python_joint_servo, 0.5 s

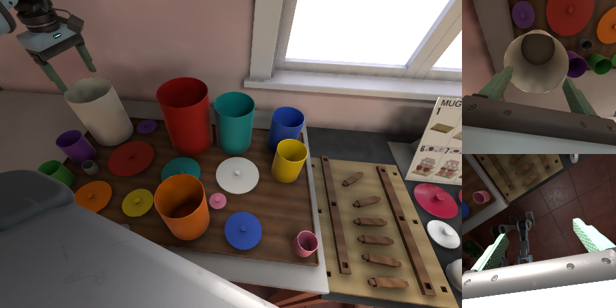R joints 20 118 33 136 123 -84 54, 328 -302 317, 0 0 -100, 1 -100 0, 110. L joints 138 73 -104 68 -86 94 -95, 501 617 227, 1 0 -100, -100 0 -1, 86. Torso joints 354. Base. Head 24 52. Camera 201 31 542, 56 25 -79, 41 -91 0
right.servo_j([0.352, 2.057, 0.576, 2.373, 2.153, -1.459, 0.949])
right.gripper.move(0.110)
left.servo_j([2.406, 1.268, -1.807, 1.191, -1.506, 1.640, -1.655])
left.gripper.move(0.086)
torso.move(0.354)
base.move(0.000, 0.000, 0.000)
head.move(0.419, 0.905)

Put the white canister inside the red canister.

right.servo_j([0.351, 2.056, 0.575, 2.373, 2.151, -1.459, 0.949])
left.servo_j([2.364, 1.256, -1.874, 1.188, -1.475, 1.538, -1.653])
head.move(0.417, 0.904)
